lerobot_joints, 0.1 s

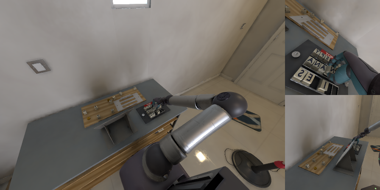R joints 93 57 55 112 -54 9 -10, 435 -285 808, 6 2 -100, 100 -3 6, 17, tips 15 29 124, 25 61 125, 6 62 124, -10 43 56, -22 42 51. Torso joints 628. Base. Head -31 44. Camera 11 110 1517, 61 -36 -70, -51 -86 0
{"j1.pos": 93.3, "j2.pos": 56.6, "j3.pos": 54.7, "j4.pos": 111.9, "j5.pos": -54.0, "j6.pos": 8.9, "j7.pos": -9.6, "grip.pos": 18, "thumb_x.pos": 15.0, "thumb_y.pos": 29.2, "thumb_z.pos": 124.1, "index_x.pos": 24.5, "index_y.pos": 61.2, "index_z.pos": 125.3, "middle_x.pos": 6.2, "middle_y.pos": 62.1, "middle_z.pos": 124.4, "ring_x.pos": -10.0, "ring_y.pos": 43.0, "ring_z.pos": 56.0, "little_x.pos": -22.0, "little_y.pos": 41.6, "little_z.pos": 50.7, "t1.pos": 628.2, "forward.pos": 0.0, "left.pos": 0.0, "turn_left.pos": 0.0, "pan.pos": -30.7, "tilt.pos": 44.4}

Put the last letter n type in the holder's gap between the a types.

{"j1.pos": 93.3, "j2.pos": 56.6, "j3.pos": 54.7, "j4.pos": 111.9, "j5.pos": -54.0, "j6.pos": 9.0, "j7.pos": -9.6, "grip.pos": 3, "thumb_x.pos": 17.1, "thumb_y.pos": 42.1, "thumb_z.pos": 120.4, "index_x.pos": 23.3, "index_y.pos": 54.8, "index_z.pos": 123.4, "middle_x.pos": 5.9, "middle_y.pos": 56.6, "middle_z.pos": 122.3, "ring_x.pos": -10.2, "ring_y.pos": 42.8, "ring_z.pos": 55.8, "little_x.pos": -21.7, "little_y.pos": 41.5, "little_z.pos": 50.6, "t1.pos": 628.2, "forward.pos": 0.0, "left.pos": 0.1, "turn_left.pos": 0.0, "pan.pos": -30.7, "tilt.pos": 44.4}
